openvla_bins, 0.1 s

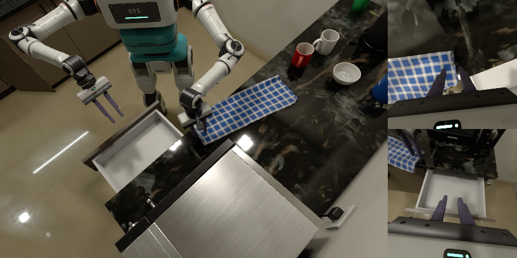R -328 -51 1030, 47 73 50, -73 64 -25, 33. L 25 12 1075, 14 46 87, -89 45 -10, 40. Camera 1900, -9 -44 -89

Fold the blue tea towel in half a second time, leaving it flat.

128 128 128 128 128 128 65 128 129 130 128 128 128 79
